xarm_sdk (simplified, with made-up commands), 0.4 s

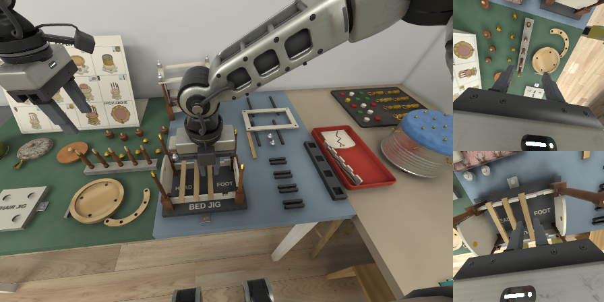R 376 3 85, 2 0 -100, -1 -100 0, 21. L 451 266 208, 0 0 -100, -100 1 0, 59. Base. Head -6 49. Camera 118 -9 444, 66 -7 -75, -11 -99 0
right.set_servo_cartesian([375.9, 3.4, 85.4, 180.0, -1.1, -0.7])
right.set_gripper_position(160)
left.set_servo_cartesian([451.0, 265.8, 207.6, 179.9, 0.1, -90.5])
left.set_gripper_position(454)
base.move(0.0, 0.0, 0.0)
head.move(-6.4, 48.7)

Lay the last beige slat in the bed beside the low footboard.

right.set_servo_cartesian([443.7, -16.6, 104.9, 179.8, 0.0, -0.7])
left.set_servo_cartesian([451.0, 265.8, 207.5, 179.9, 0.1, -90.5])
base.move(0.0, 0.1, 0.0)
